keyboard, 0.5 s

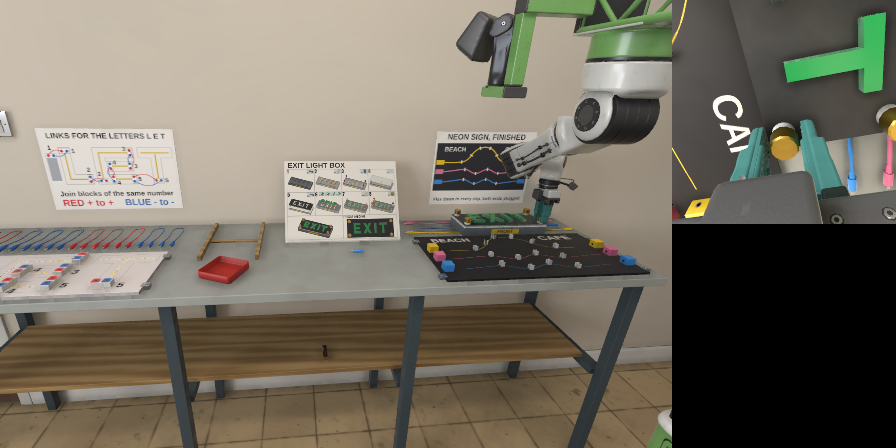R 806 471 1330, 0 100 0, -9 0 100, 31. Base. Camera 537, 1 36 93, 100 -2 0

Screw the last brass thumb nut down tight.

> r1 q16 x15
